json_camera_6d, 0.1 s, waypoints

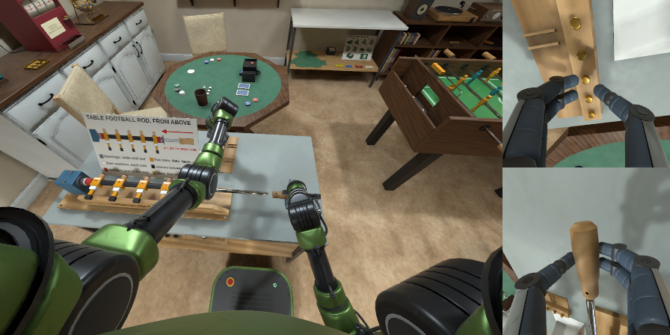R 158 114 738, 3 22 98, -7 97 -22, 25, tips 0 -21 145, 12 22 146, -12 21 146. L -168 -133 938, 0 57 82, -94 -27 19, 20, tips 0 19 146, 12 -18 147, -12 -18 147. Base. Camera 1543, 0 -57 -82
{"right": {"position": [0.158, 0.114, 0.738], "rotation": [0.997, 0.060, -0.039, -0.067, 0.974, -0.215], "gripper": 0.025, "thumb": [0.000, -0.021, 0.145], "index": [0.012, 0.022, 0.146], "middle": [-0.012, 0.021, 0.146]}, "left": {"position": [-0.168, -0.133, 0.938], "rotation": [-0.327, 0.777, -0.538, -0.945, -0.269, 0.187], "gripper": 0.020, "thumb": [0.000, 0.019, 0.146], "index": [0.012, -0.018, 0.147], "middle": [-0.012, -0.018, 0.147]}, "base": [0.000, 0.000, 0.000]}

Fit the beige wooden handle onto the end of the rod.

{"right": {"position": [0.138, 0.111, 0.742], "rotation": [0.997, 0.065, -0.042, -0.073, 0.974, -0.216], "gripper": 0.011, "thumb": [0.000, -0.006, 0.139], "index": [0.012, 0.008, 0.141], "middle": [-0.012, 0.009, 0.142]}, "left": {"position": [-0.170, -0.121, 0.956], "rotation": [-0.327, 0.777, -0.538, -0.945, -0.269, 0.187], "gripper": 0.020, "thumb": [0.000, 0.019, 0.146], "index": [0.012, -0.018, 0.146], "middle": [-0.012, -0.018, 0.147]}, "base": [0.000, 0.000, 0.000]}
